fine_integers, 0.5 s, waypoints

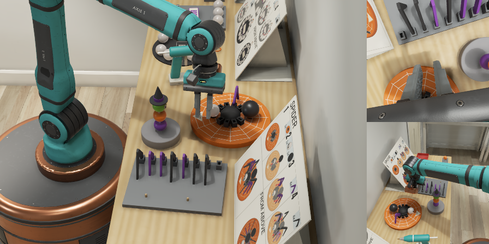R 608 -260 939, 0 -26 -96, -100 5 -1, 20. Camera 798 -1572 2042, -14 75 -65, 99 16 -3
60833,-25958,93864,20281,-21313,2822,2000

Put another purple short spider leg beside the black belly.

57020,-36214,90977,19182,-18639,5814,2000
